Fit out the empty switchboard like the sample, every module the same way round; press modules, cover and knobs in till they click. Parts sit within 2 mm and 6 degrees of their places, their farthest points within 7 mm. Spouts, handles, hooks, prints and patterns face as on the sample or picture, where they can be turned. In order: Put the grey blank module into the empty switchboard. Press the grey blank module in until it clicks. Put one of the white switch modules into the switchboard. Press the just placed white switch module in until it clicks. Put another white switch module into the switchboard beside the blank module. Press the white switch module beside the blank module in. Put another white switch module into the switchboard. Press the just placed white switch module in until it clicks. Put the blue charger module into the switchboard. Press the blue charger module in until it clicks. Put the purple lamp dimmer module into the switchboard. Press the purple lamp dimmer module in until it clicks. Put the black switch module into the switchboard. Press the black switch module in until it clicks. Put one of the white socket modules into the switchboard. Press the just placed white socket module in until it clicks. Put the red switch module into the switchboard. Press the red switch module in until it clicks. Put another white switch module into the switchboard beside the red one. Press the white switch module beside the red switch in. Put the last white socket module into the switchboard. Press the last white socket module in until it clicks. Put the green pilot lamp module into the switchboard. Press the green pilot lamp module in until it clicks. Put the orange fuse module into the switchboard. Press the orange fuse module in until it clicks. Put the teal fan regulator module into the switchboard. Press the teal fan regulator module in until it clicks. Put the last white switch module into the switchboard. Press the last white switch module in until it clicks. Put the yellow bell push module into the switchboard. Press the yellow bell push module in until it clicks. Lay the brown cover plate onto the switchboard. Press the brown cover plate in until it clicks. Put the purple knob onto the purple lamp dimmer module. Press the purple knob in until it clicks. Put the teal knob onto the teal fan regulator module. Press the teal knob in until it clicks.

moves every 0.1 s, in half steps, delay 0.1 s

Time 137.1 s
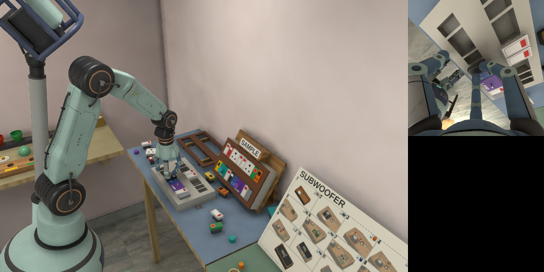C531 R460721540501600501581500441045t500438646i512507645m487508645e417598493

R500542500i505503503m497502502
R500534500i509506505m492504505
R498528501
R498504501i510509506
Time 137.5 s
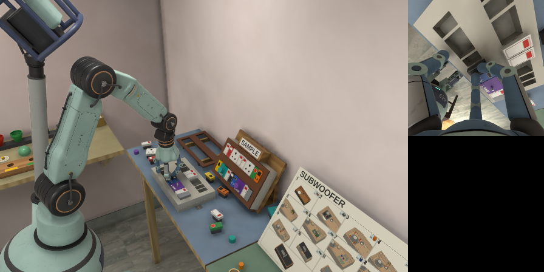C531 R460723540502600501581499441043t500438646i512506643m488506643e418598494

R498480501i510509506m493506506
R500478500
Ri497497499m501499499
hold
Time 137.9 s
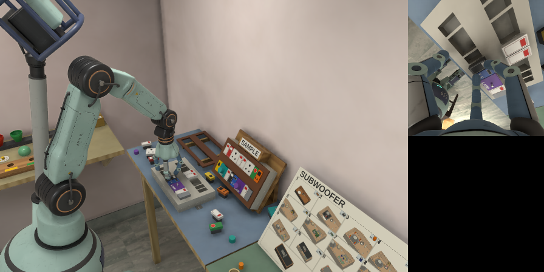C531 R460719540501600501581500441056t500438646i521514649m482511649e416597492

hold
R498492518500504500500
R497484540500508500500
R495488573500514500500
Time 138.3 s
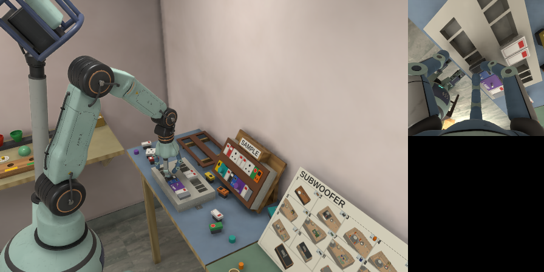C531 R460718543501600501580500440049t500438646i515509647m485509647e416597493

R494494599500520500500
R493498617500522500500
R492498621500522500500
R491500622500524500500
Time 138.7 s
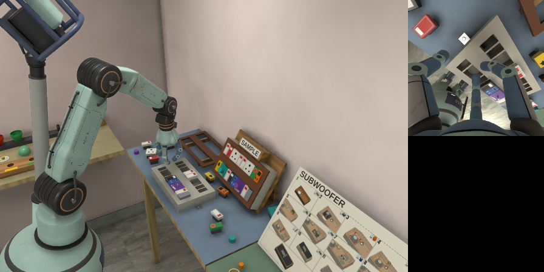C531 R458717568501600500569499428049t500438646i515509647m485509647e420604507

R491500624501524502500
R493502623503522501500
R492502620502522499500
R492510615502522499500
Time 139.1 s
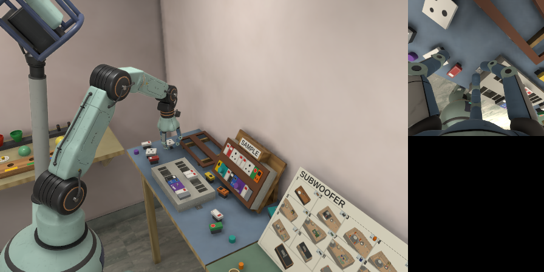C531 R456717594500600499555499417049t500438646i515509647m485509647e422616523

R493520606500520500500
R497528572500514500500
R498532539502508499500
R501520513
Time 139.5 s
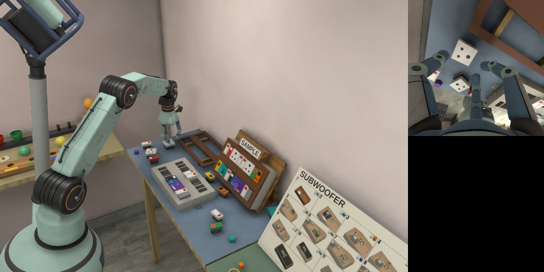C531 R455722610500600499546499411049t500438646i515509647m485509647e422628535

hold
R500500500
hold
R500502500
R500514500
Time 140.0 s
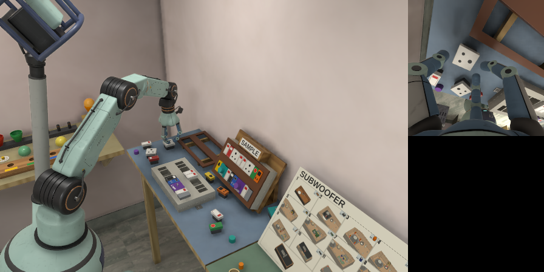C531 R455723611500600500545500411049t500438646i515509647m485509647e423630536

R500526500502498499500
R500530500
R500526500
R500514500
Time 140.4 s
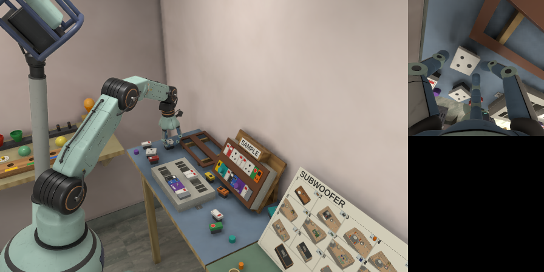C531 R455728611500600500546500411049t500438646i515509647m485509647e423631537

R500504500
hold
hold
Rt500513500i493496500m507496500
hold
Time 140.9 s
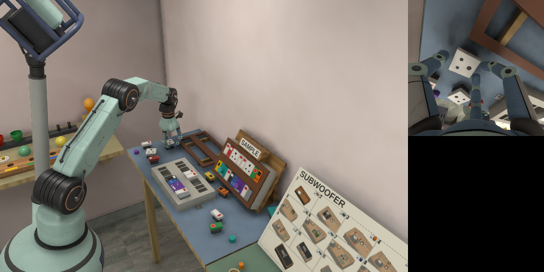C531 R455730611500600500546500411048t500439646i515509647m485509647e423632537

hold
Rt500505500i497498499m503498499
Rt500508500i496496498m504496498
Rt500510500i495495497m505495497
Rt500512499i494494496m506494496
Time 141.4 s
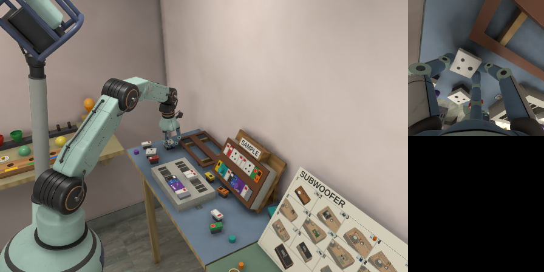C531 R455730611500600500546500411034t500449647i510507648m490507647e423632537

Rt500513499i493492495m507492496
Rt500514498i492491494m507491495
Rt500515498i492490494m508490495
hold
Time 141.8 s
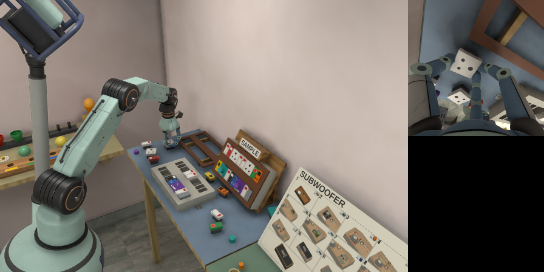C531 R455730611500600500546500411032t500450647i509506647m491506647e423632537

hold
R500482500
R502460495500496500500
R511438478500480500500
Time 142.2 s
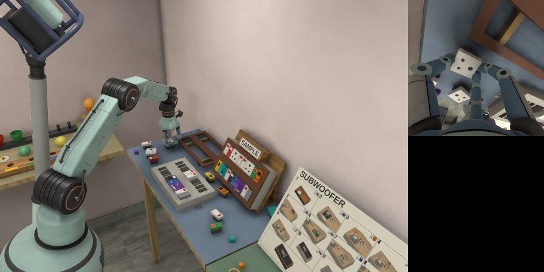C531 R455727611500600500546500411031t500450647i509506647m492506647e423631537

R521430455501462502500
R534444428501438502500
R543472408500418500500
R549490396498408501500
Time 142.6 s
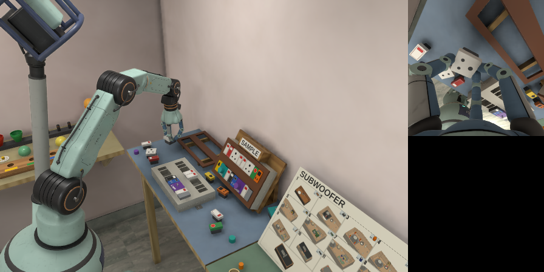C531 R461715599500600501574501433031t500450647i509506647m492506647e423622528

R550498394498406501500
R550500394498406501500
R548500395500404500500
R545502402500410500500
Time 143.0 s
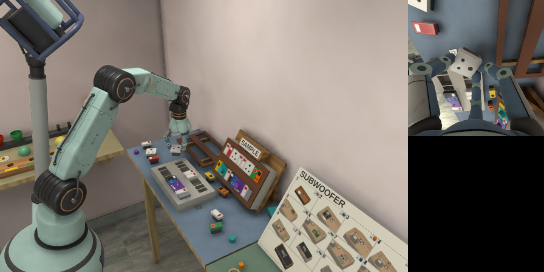C531 R471714577499600500600501496031t500450647i509506647m492506647e426612515

R541506413499420498500
R529514439497442499500
R516518465497466499500
R507514486
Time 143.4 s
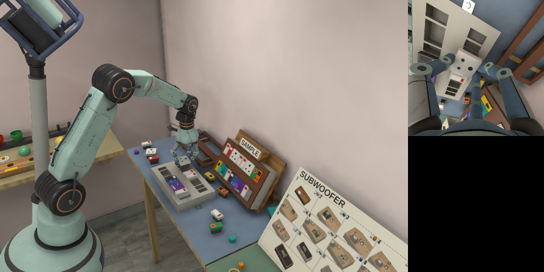C531 R479717560500600500588500547031t500450647i509506647m492506647e428608506

R503504497500496500500
hold
R500500500
hold
R500506500497502499500
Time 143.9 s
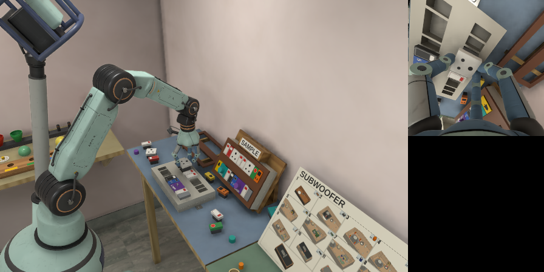C531 R479717559500600500587500549031t500450647i509506647m492506647e428609506

R501510497
R502510499497502499500
R502508499
R500508500
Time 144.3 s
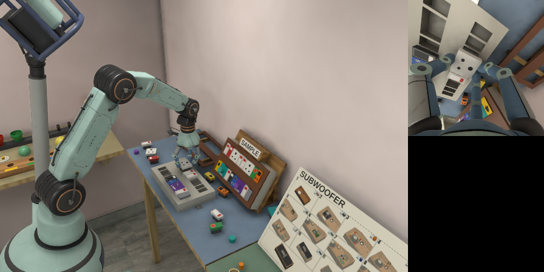C531 R480719559500600499588500547031t500450647i509506647m492506647e429609506

R500508500
R500506500
hold
hold
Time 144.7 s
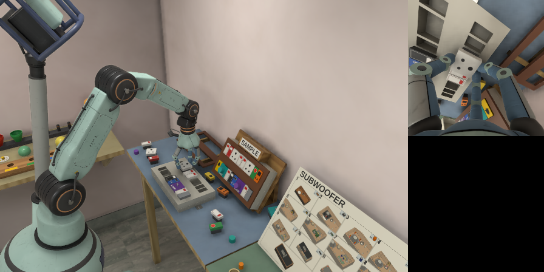C531 R480721559501600498588500547031t500450647i509506647m492506647e429610507

hold
R502514499
R502526499501498502500
R500518500
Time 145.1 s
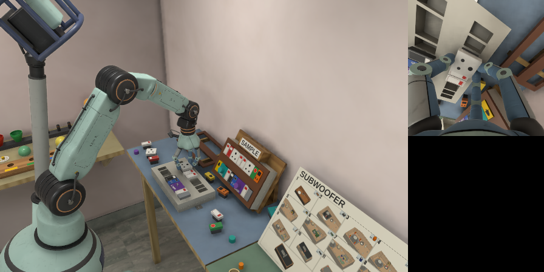C531 R480723559500600499588501548030t500449647i508505646m492505647e430611508

R500504500500500500500
Rt500503500i501500501m499500500
R500500500t500504499m498499499
Rt500506499i502499501m497498499
Rt500509499i501497500m498497498
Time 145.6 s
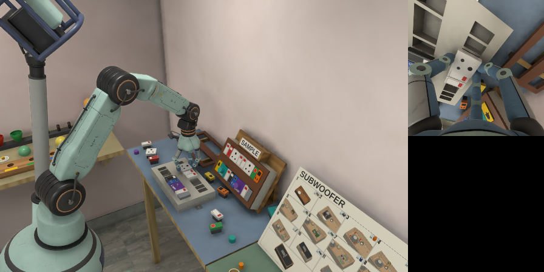C531 R480723559500600499588501548033t500449646i509506647m491506647e430611508

Rt500493500i507502500m492501499
Rt500482499i511504500m489504499
Rt500476497i511504499m488505500
Rt500488499i506503500m494504501
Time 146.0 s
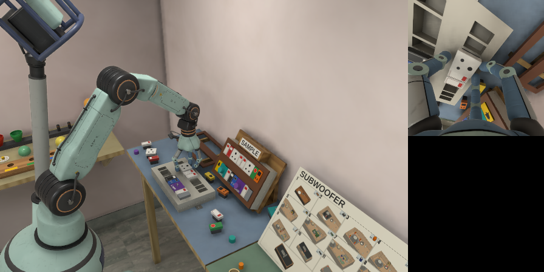C531 R480723559500600499588501548050t500437646i515508647m484508645e430611508

Rt500502500i499500500m502501501
Rt500509502i496499500m505498501
Rt500508501
Rm503498500
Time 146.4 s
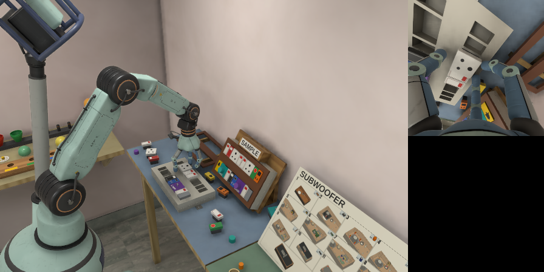C531 R480723559500600499588501548053t500435646i516509647m483510647e430611508

hold
hold
R502480499
R500462500
R490466496502500499500
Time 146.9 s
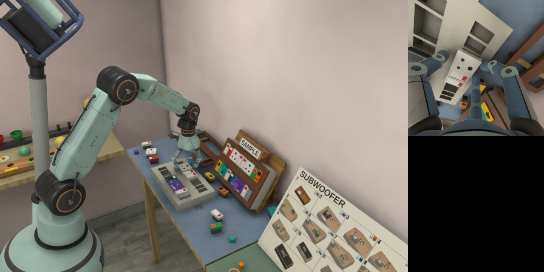C531 R480722559500600499588501548049t500438646i515509646m485509647e430610507

R478480489503500501500
R472494483
R472502483
R478512489
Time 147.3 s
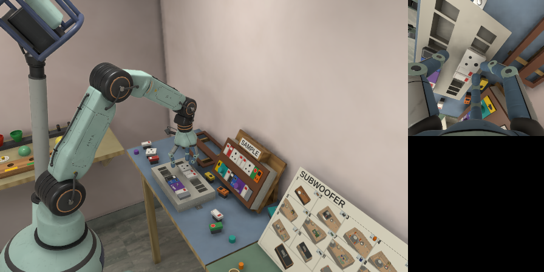C531 R476717557500600500588500548049t500438646i515509646m485509647e426606504

R490520496
R496530500
R500536500
R499538498i500500501
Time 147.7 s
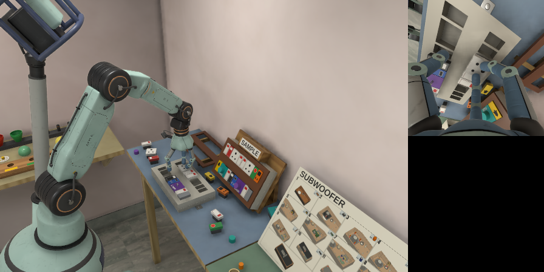C531 R473720556500600500588500548048t500438646i515508646m485508646e426606504

R497544497i500501502m500502502
R497536497i500503504m499503504
R494532496i497504503m501505504
R497508497i495505503m503505503
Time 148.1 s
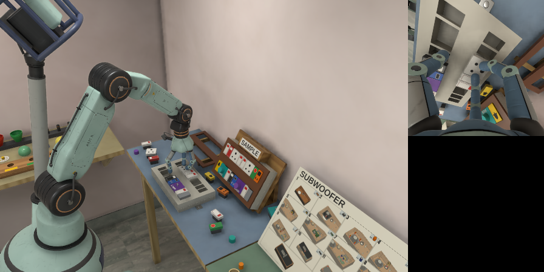C531 R474722556501600501588498548047t500438646i515507645m485507645e426607504

R497486497i495506503m503507503
R499484498
Ri503497499m498497499
Ri504496498
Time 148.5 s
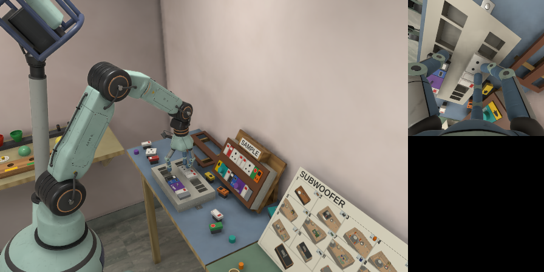C531 R473720555500600500588500548049t500438646i511513648m488513648e425606503

hold
R499498503500496500500
R491492506500484500500
R483486511500466500500
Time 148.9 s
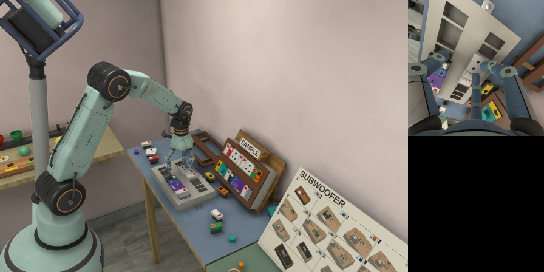C531 R473719555500600500587500549048t500438646i514509646m486508647e425606503

R470488521500438500500
R459492527500414500500
R452496530500402500500
R451500533500398500500
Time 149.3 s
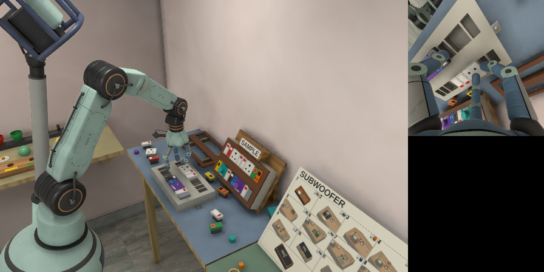C531 R467717560500600500559500581048t500438646i515509646m485508647e422604504

R449500533501394502500
R449500533501392502500
R449500533500394500500
R449500533500396500500
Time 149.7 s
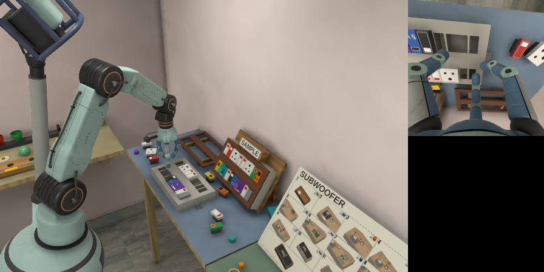C531 R456717567500600500484500599048t500438646i515509646m485508647e419604506

R451500533501396502500
R449500533501394502500
R449502533501394502500
R448502531500394500500
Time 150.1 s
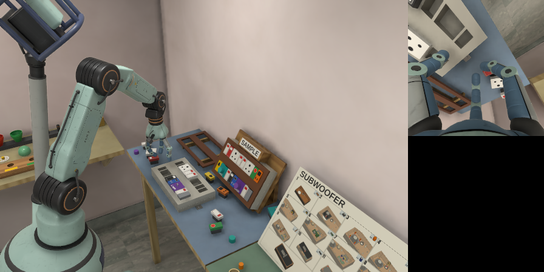C531 R443717575500600500414500551048t500438646i515509646m485508647e415604510

R452508530500400500500
R455516529501406502500
R468526521501432502500
R482532514502458499500
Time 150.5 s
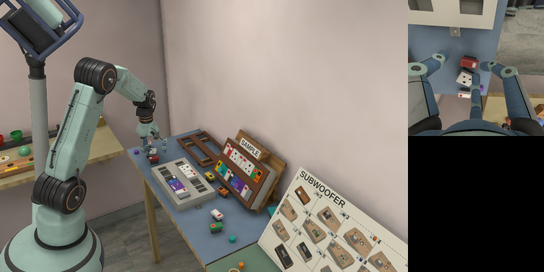C531 R434719581500600499401500488048t500438646i515509646m485508647e413605513

R491522506502480499500
hold
hold
hold
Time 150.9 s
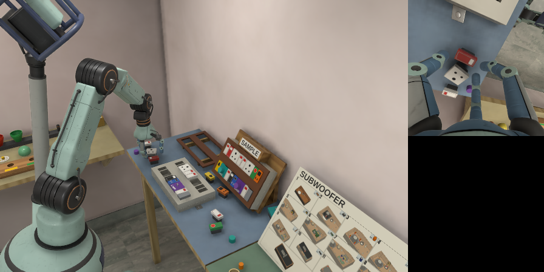C531 R432723582500600500405500469048t500438646i515509646m485508647e413607516

R501514502
R501528502498500501500
R500532500
R500526500
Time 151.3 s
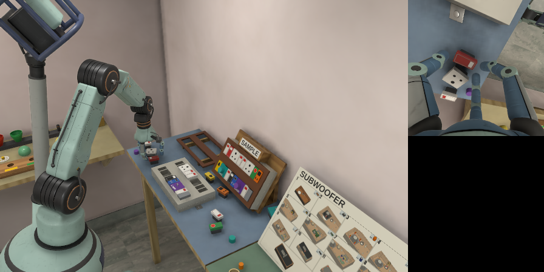C531 R432727583500600499405500469048t500438646i515509646m485508647e413608518

R499516498
hold
R500500500
hold
Rt500515500i494496500m506497500
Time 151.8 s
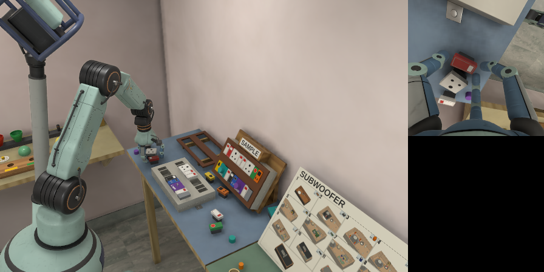C531 R432730582500600499405500469048t500438646i515509646m485508647e414609519

hold
Rt500512500
Rt500507500i496497499m504497499
Rt500510500i494496499m506495498
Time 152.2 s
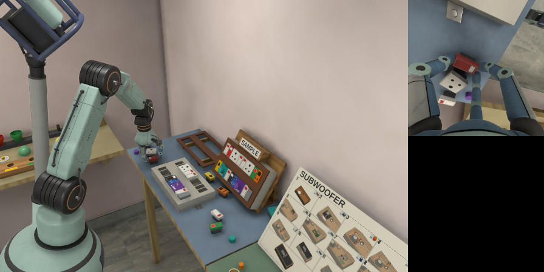C531 R432730582500600499405500469035t500449647i511507647m489507648e414609519

Rt500513500i492494498m508493497
Rt500516499i491492496m509491495
Rt500518498i490491494m510490494
Rt500520497i490489492m510489492
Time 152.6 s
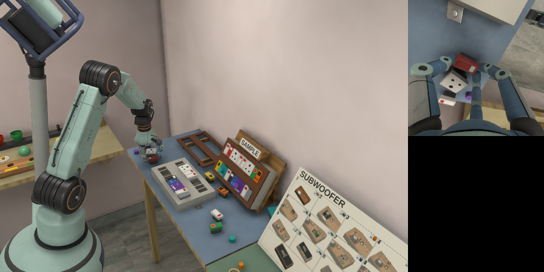C531 R432729582500600499405500469032t500451647i509507648m491507648e414609519

hold
hold
R500480500501502502500
R504458499501508502500
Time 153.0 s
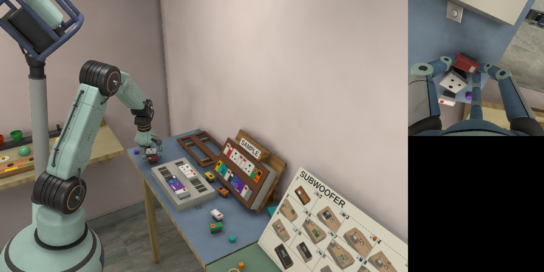C531 R431729582500600499405500469031t500451647i508507648m491507647e414609519

R517438493500532500500
R532432489500560500500
R543450485500582500500
R547474483498594501500
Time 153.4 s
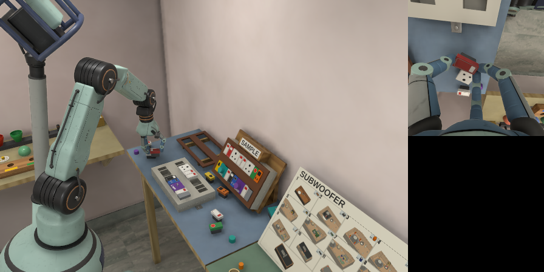C531 R436716581500600500400500500031t500451647i508507648m491507647e413605513

R552490484498600501500
R552498484498600501500
R551502482498600501500
R551502482499600498500t500504498i505497500m496497500
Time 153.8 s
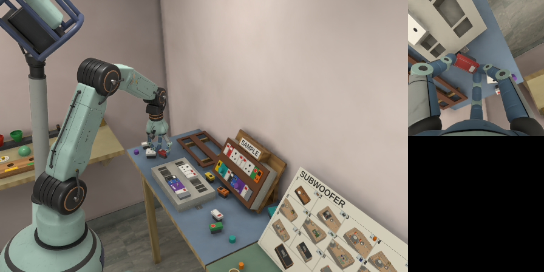C531 R448714576498600500433499574029t500451647i506506646m494506646e417605510

R551500482499600498500t500506498i507496500m494496501
R551500482500600500500t500508497i509494500m493494501
R551500482500600500500t500511497i508493500m493493501
R551500482497600499500t500510498i500499500m499493499
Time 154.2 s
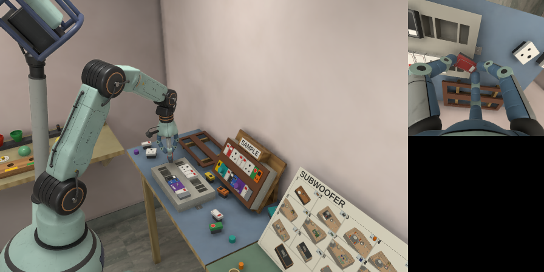C531 R458714573499600501491499600034t500454645i513502646m486506649e420606509

R551500482497602499500t500508501i496503500m507492496
R550502484500600500500
R547504483502594499500
R543506485499584498500
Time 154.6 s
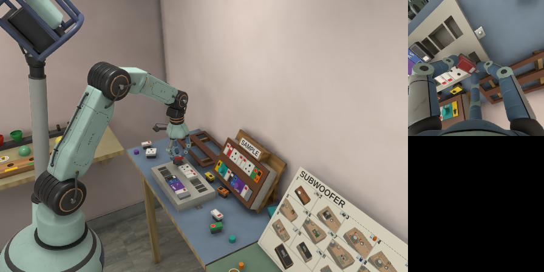C531 R469715569499600501561500579032t500456646i511504646m484507650e424608509

R532512489499564498500
R519518493500538500500
R507514497500518500500
Rt500496500i498501500
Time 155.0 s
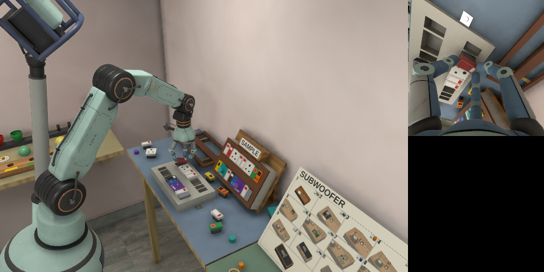C531 R475717567500600501588500548031t500456647i510504646m486507649e427610509

Rt500494500
Rt500493499
Rt500498499m504494497
Rt500504499m504495497
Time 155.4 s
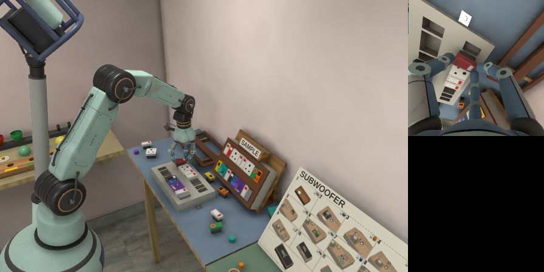C531 R475718567500600501588500547033t500446646i509505646m490501647e427610509

Rt500511499m505495497
hold
hold
Rm504492496
